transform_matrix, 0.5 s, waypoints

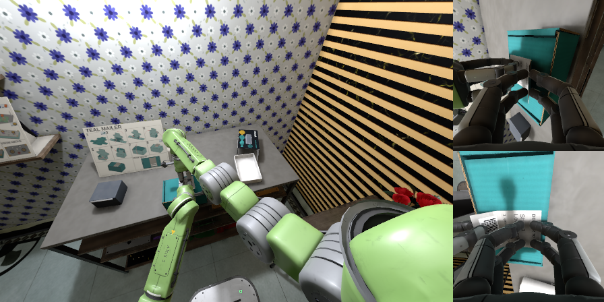R 609 51 911, -12 0 -99, 99 1 -12, 7, tips 18 -14 146, 18 10 144, -18 10 144, -18 -14 147. L 530 50 926, 72 0 -69, -69 -1 -72, 0, tips 18 7 146, 18 -8 146, -18 -8 146, -18 7 146. Base. Camera 109 -22 1565, 69 -20 -70, -28 -96 0
right matrix: -0.006 0.992 -0.124 0.609 1.000 0.007 0.002 0.051 0.003 -0.124 -0.992 0.911; gripper: 0.007; thumb: 0.018 -0.014 0.146; index: 0.018 0.010 0.144; middle: -0.018 0.010 0.144; ring: -0.018 -0.014 0.147
left matrix: 0.008 -0.693 0.720 0.530 -1.000 -0.006 0.005 0.050 0.001 -0.720 -0.693 0.926; gripper: 0.000; thumb: 0.018 0.007 0.146; index: 0.018 -0.008 0.146; middle: -0.018 -0.008 0.146; ring: -0.018 0.007 0.146
base: 0.000 0.000 0.000

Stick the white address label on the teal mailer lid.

right matrix: -0.006 0.990 -0.139 0.606 1.000 0.006 0.000 0.050 0.000 -0.139 -0.990 0.901; gripper: 0.021; index: 0.018 0.024 0.150; middle: -0.018 0.024 0.150
left matrix: 0.007 -0.784 0.621 0.530 -1.000 -0.005 0.005 0.050 -0.001 -0.621 -0.784 0.929; gripper: 0.020; thumb: 0.018 0.020 0.147; index: 0.018 -0.015 0.146; middle: -0.018 -0.015 0.146; ring: -0.018 0.021 0.147
